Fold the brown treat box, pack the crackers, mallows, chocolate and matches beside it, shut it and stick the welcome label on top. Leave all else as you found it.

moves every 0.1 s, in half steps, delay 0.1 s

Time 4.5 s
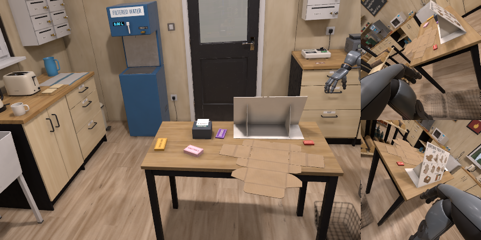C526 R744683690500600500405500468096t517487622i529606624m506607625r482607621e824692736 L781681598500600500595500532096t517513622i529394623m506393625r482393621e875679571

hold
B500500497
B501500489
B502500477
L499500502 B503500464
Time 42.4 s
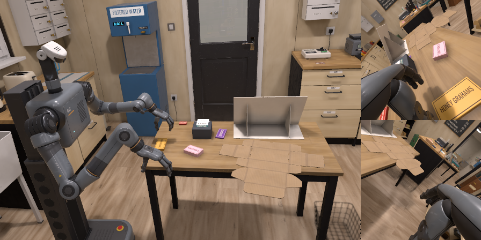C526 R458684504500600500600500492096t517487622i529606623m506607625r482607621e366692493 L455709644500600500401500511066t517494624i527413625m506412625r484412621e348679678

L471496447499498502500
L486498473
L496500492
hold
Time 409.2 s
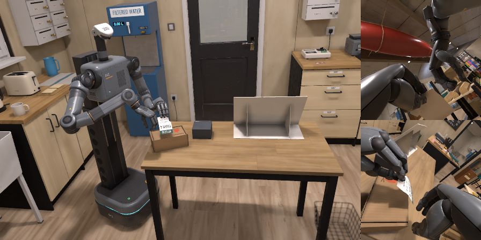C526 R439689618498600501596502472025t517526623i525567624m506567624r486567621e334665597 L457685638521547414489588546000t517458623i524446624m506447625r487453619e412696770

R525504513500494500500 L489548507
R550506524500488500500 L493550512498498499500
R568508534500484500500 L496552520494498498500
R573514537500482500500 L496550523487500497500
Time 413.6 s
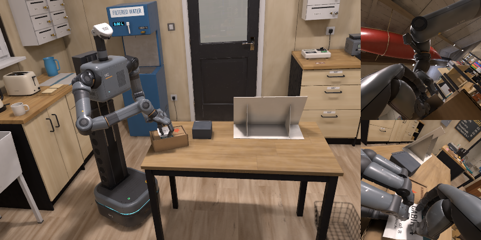C526 R460708629499600500599501489024t517526624i525567625m506566624r486567621e351673603 L454703643525543413490591541025t516476623i525435624m506435625r486435621e400698771

L503494497535500508500t500498500
R496520499 L501494498536500509500t500496500
Rt500502499m500504501 L501494498536500509500t500495500
L502494501536500509500t500494500
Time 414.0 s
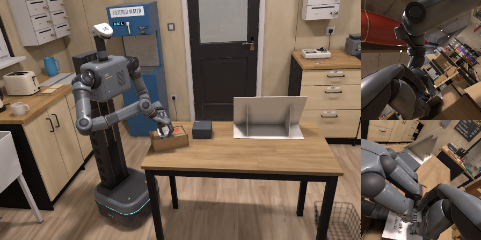C526 R460708629499600500599501489024t517525624i525566625m506566624r486567621e351673603 L454703642522563425485578561026t516477624i525435624m506435625r486435621e408696774

Rt500503499m500504502 L501494506538500508500
Rm500504502 L498494509538502508500t501495499
Rt499500500i500502500 L497494510532502508500
Rm500505502 L496494517519500505500t501498499
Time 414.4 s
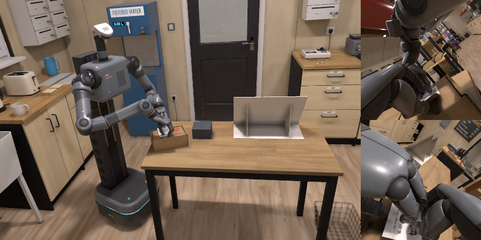C526 R460708629500600501599500489021t517528623i525565624m506565624r486567621e351673603 L454703644517583447480555581019t517471624i525435624m506435625r486435621e424692775

Rt500499500m500506502 L496500520509500502500t500501500
Rt500498501i500503501 L496500523
Rm500506503 L503498531500502500500
R498520496i500503501 L533490548494506501500
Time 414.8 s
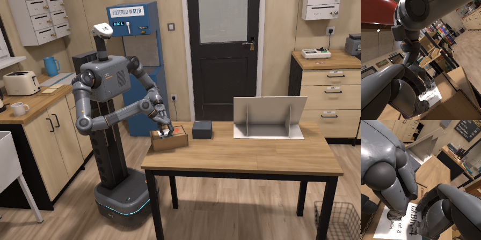C526 R460708629500600500599500489022t517528623i525566624m506566624r486567621e351673603 L453702649516587453479550584019t517470623i525435624m506435625r486435621e428689778

Rt499497501m500506503 L564480564489510501500
L579476571487510500500
Rt499496501i500503501m500507503 L579474571487510500500
Ri500504501 L577474570487512503500
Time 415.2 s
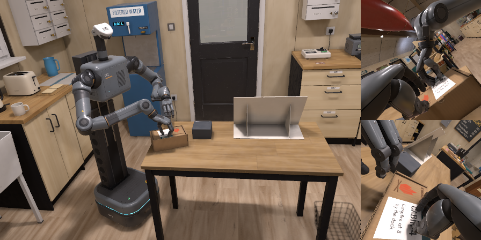C526 R460708629499600500599501489021t517528624i525566624m506566624r486567621e351673603 L463698662513583446485556582019t517471623i525435624m506435625r486435621e435675794

Rt499495500 L574476567489512501500
Rm500508503 L565480557490508499500
L551486542492506501500
Ri500505501 L527494520
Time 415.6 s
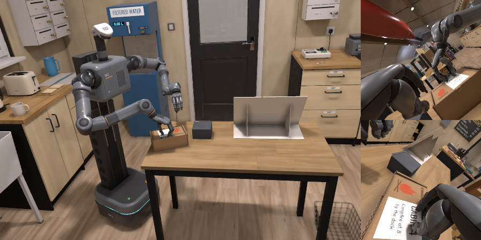C526 R460708629499600500599501489024t517525624i525566624m506566624r486567621e351673603 L479691678508577437491563577019t517471623i525435624m506435625r486435621e445649805

Rm500509503
L503502497
hold
R503502497500500500500t500500501
R501502496500500503500
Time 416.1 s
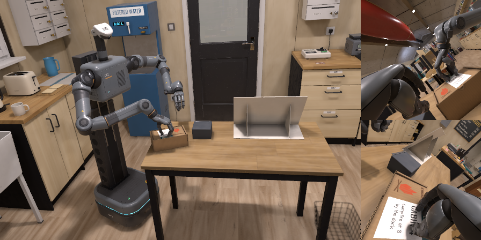C526 R460708629500600500599500489026t516524623i525567625m506566624r486567621e351673603 L481690680507577436492564576019t517471623i525435624m506435625r486435621e446643806

R499502494502500504500t500502500i500501500
R497502495i500497499
R497500500500502503500m500504502 L500500500
R497498513500504503500t500501500
